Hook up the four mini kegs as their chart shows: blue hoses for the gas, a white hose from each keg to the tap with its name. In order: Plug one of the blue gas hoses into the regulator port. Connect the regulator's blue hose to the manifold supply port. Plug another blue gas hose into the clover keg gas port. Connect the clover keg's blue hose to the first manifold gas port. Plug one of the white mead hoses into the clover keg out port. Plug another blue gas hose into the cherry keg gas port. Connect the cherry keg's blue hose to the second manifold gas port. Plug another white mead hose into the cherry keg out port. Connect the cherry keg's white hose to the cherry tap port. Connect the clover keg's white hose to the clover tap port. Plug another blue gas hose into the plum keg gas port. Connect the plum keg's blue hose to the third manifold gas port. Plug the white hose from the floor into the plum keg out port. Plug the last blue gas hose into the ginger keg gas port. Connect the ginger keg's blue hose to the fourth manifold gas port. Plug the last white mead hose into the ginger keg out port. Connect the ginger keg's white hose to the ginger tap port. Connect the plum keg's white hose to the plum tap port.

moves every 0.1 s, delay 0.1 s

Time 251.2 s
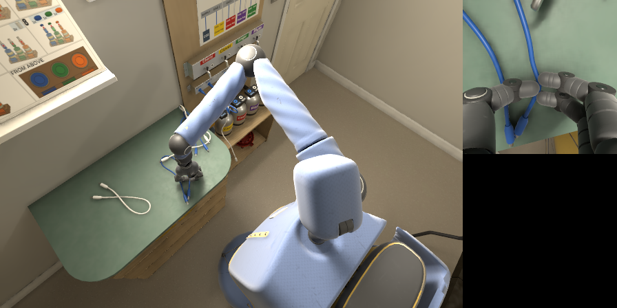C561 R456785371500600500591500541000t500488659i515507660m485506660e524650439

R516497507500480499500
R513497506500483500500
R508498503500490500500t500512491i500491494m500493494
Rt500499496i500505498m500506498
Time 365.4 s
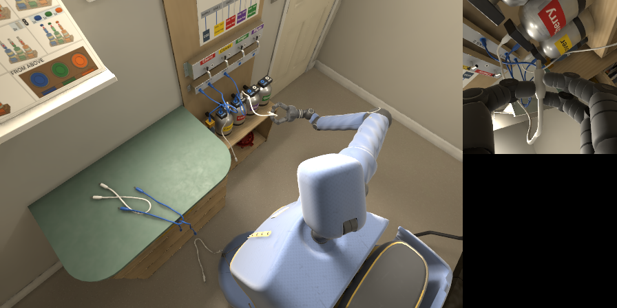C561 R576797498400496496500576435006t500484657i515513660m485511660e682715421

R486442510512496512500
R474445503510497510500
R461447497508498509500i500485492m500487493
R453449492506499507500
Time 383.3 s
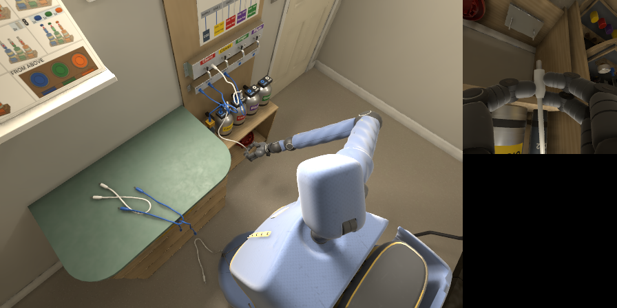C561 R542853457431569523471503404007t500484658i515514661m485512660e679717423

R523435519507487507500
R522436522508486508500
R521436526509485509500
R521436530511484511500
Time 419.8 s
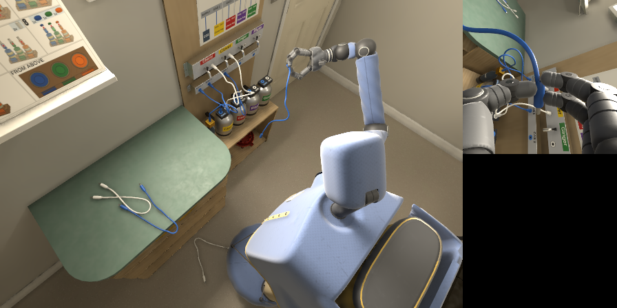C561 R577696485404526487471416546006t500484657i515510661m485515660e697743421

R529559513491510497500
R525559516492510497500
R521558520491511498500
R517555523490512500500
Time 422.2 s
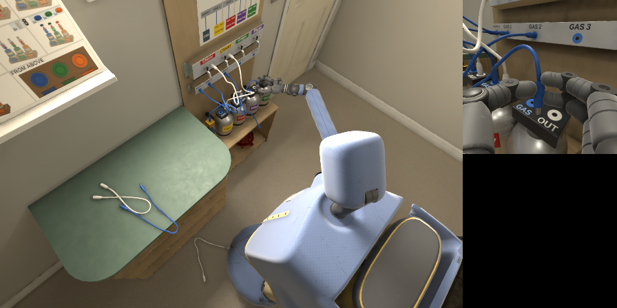C561 R548780542401501515515499599006t500485657i515510661m485515660e656776421

R483498496499496499500
R486498496
R489498497
R492498497
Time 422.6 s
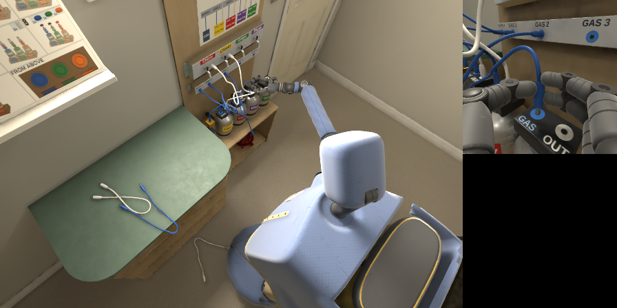C561 R541780540401502510510501599006t500485657i515510661m485515660e653775424

R496497498
hold
hold
hold
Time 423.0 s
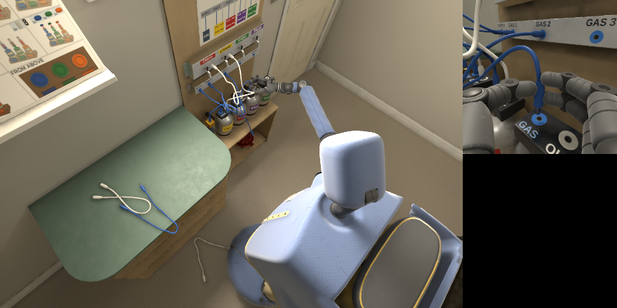C561 R540780540401502510510501599006t500485657i515510661m485515660e652775424

hold
hold
R501498499
R501497499
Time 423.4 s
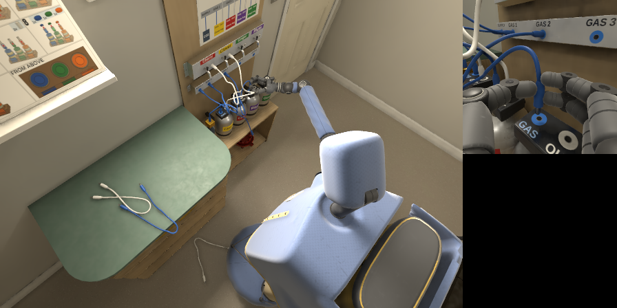C561 R540780540401502510510500599006t500485657i515510661m485515660e652775424

hold
hold
hold
R500499499500500501500
R500501499501500503500
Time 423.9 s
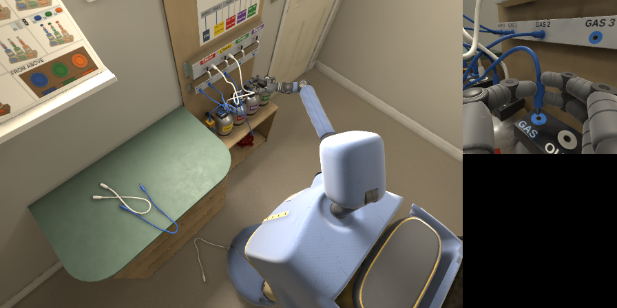C561 R540779540401502510510500599006t500485657i515510661m485515660e653775424

R500502499501500504500
R500503499501500504500
R499502499501500504500
R499502499501500504500
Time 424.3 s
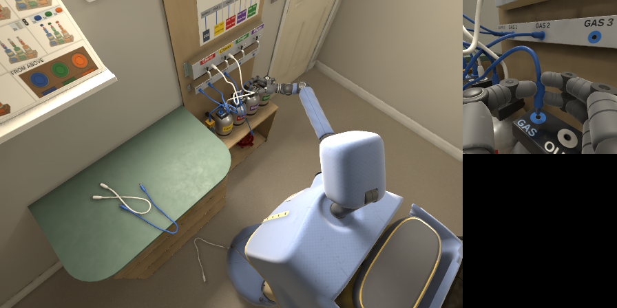C561 R540781541401497510510500600006t500485657i515510661m485515660e651776424

R499503499501500503500
R500503499501500502500
R500503499
R500502499
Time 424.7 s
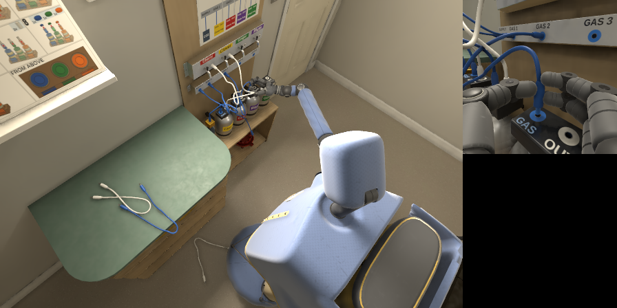C561 R540783541401493510510499600006t500485657i515510661m485515660e650777424

R499502498
R499502498
R500503499
R500504499
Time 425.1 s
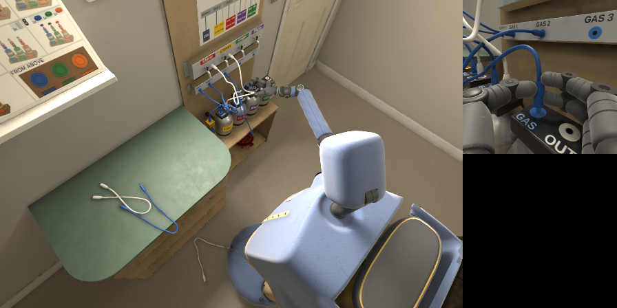C561 R540784541401493510510499600006t500485657i515510661m485515660e650777424

R499504499
R500497499
hold
hold
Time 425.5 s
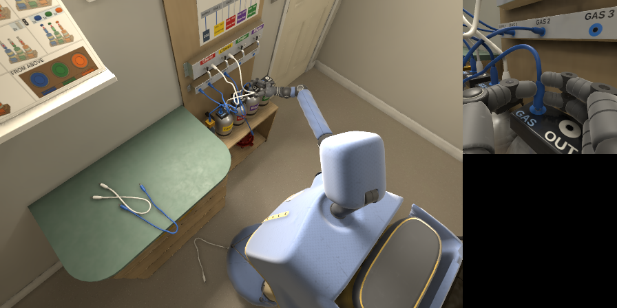C561 R540785541401493510510499600006t500485657i515510661m485515660e649777424

hold
hold
hold
R500498499
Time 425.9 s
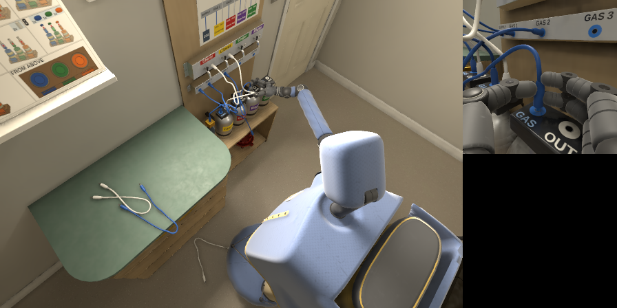C561 R540785541401493510510499600006t500485657i515510661m485515660e650777424

R500500499
R500502498
R500504498
R500505499
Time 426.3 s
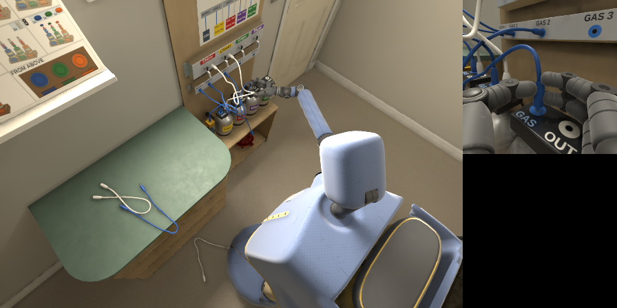C561 R540785541401493510510499600006t500485657i515510661m485515660e649777424

R501505499
R501506498
R500508498
R500509498
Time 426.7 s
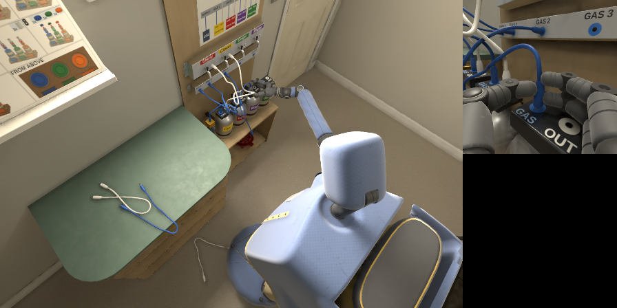C561 R540786541401492510510499599006t500484657i515510661m485515660e649776424

R500510498
R500510498
hold
hold
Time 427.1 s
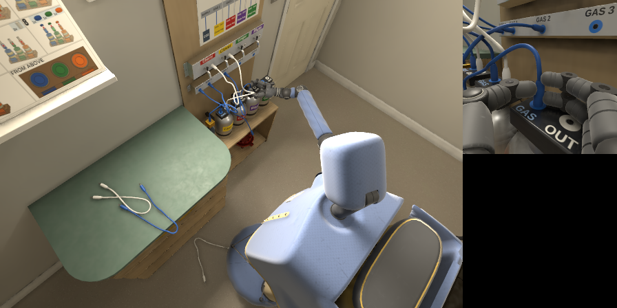C561 R540787541401493510510498599006t500484657i515510661m485515660e649776425

hold
hold
R500504498
R499501498
Rt500511494i500491493m500491495
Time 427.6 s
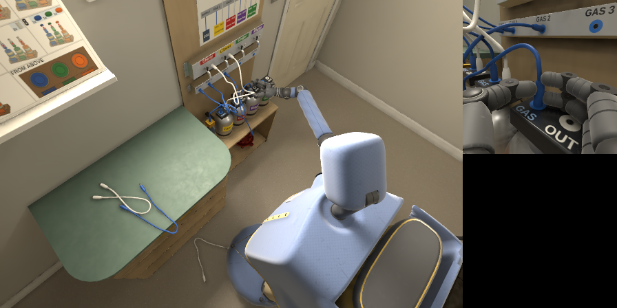C561 R540787541401493510510499599006t500484657i515510661m485515660e649776425

R500501498t500499499i500503497m500501498
Rt500492501i500512499m500508500
Rt500491501i500513499m500509500
Rt500491502m500509501
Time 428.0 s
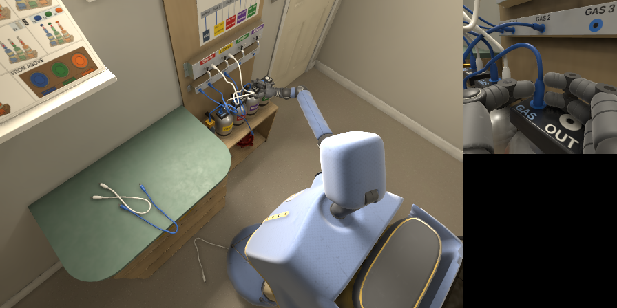C561 R540788541401493510510499599016t500480658i515517659m485519660e649777424

Rt500496500i500504500m500506500
Rt500499500m500504500
Rt500501500
R503498498
R508497497
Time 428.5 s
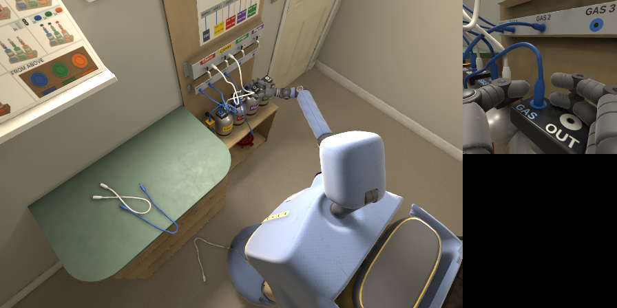C561 R540788541401493510510499599028t500474658i515524660m485526660e649777424

R517496496m500500501
R525494496500499499500t500498500i500502500m500501500
R535489495501499497500m500499500
R544484495502498495500
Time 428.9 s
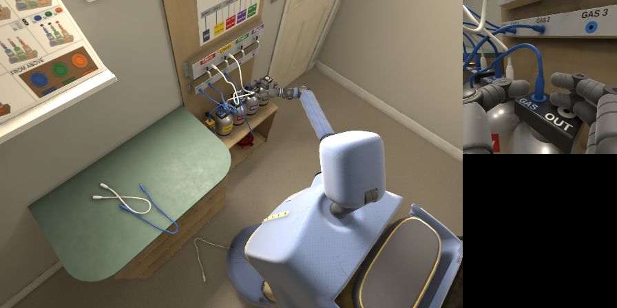C561 R548786540401494509509499600029t500474659i515525660m485527660e657775423

R553482494503497493500
R558478494505495491500
R556480491509492488500
R550482486514490487500
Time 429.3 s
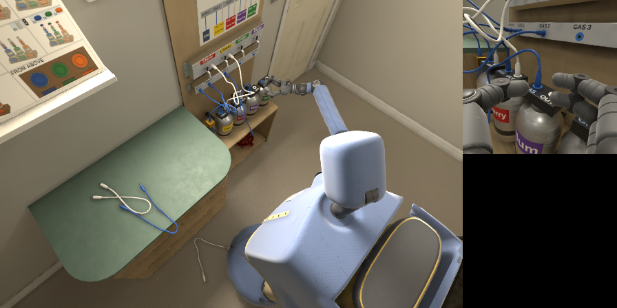C561 R571780538400505505505492600030t500473659i515526660m485526660e675761425

R541489481521485485500
R532494476526481484500
R526497474529477485500
R523500471530474487500
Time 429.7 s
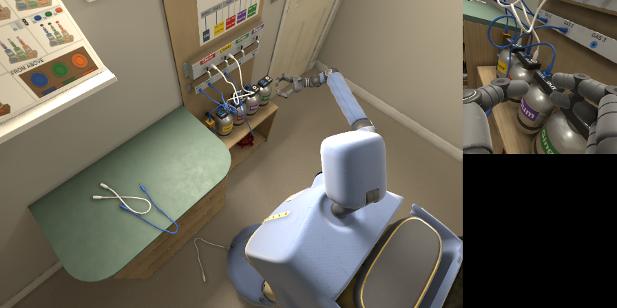C561 R586777531404526489480462590030t500473659i515526660m485526660e690737432

R521500474526474490500
R517501477521476493500
R514501480518478495500
R513504479519478496500e493463519
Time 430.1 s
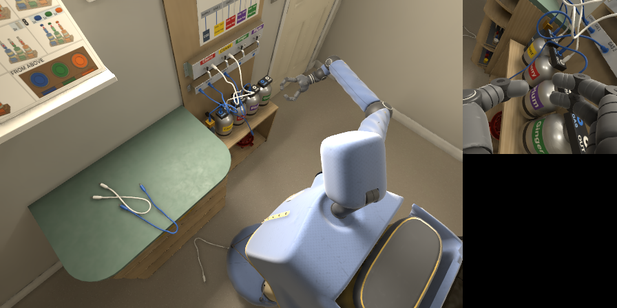C561 R593779522413542473451440564030t500473659i515526660m485526660e693719439

R512511476525476498500e501461514
R509520476529476500500e509458504
R504527479530480502500e516461496
R500530482529484504500e518464492
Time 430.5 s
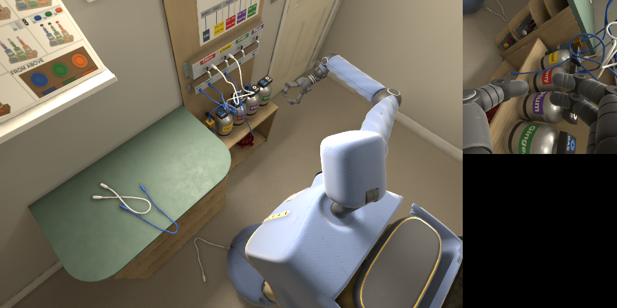C561 R599786513426556463436425515030t500473659i515526660m485526660e697697442

R497533483529486505500e517469489
R495536484532487506500
R493540483534487506500
R492544481538485506500
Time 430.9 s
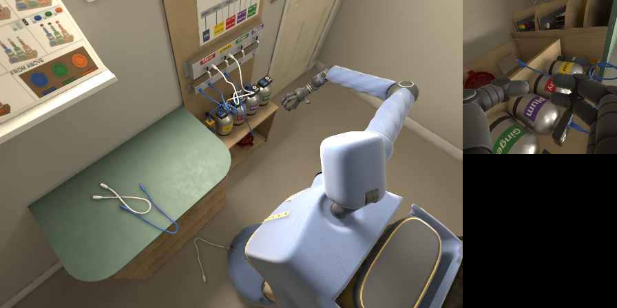C561 R598802506428563473444423468030t500473659i515526660m485526660e704685438

R491549481541482505500
R492552480543481503500
R492552480543481501500
R492548481540482500500
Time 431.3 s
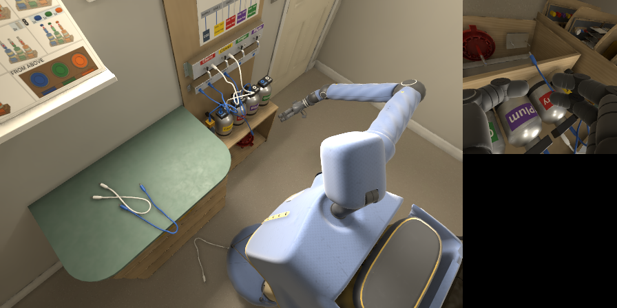C561 R595820500428568488462447424030t500473659i515526660m485526660e705685437

R492543483535484499500
R494533487527489499500
R495522491519493499500
R497510496510496500500
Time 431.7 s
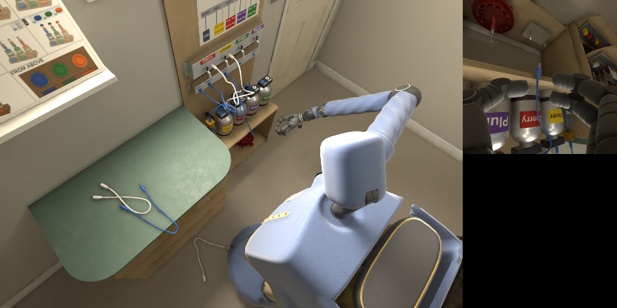C561 R593838493428569505484490402030t500473659i515526660m485526660e705692436

R498503498504499500500
hold
hold
hold
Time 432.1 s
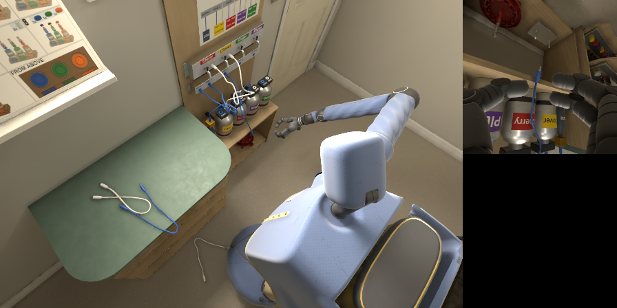C561 R592841493427568509487500401030t500473659i515526660m485526660e705694435

hold
hold
R499499500
hold
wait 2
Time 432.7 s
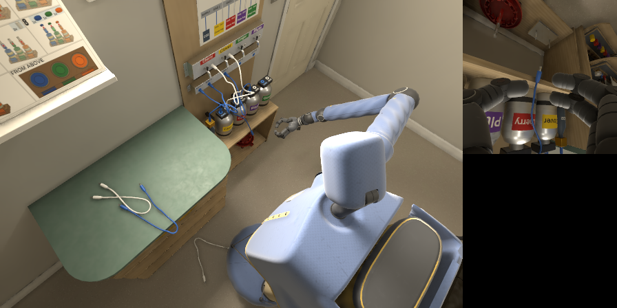C561 R592841493427568509487499401030t500473659i515526660m485526660e705694435

R491500500501504502500
R481502501502508505500
R468504502504512508500
R459506503506516510500
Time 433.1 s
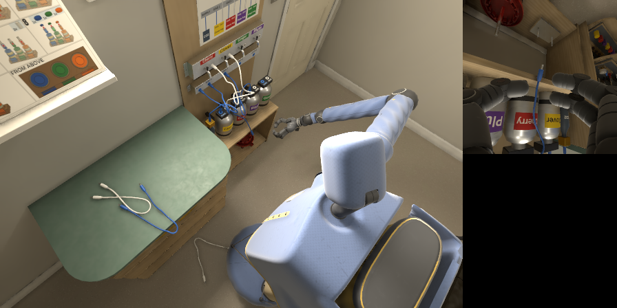C561 R588842493426566514482500402030t500473659i515526660m485526660e705697435

R454507503506518511500
R453507503506519511500
R453506504506519511500
R454507503506519511500t500501500
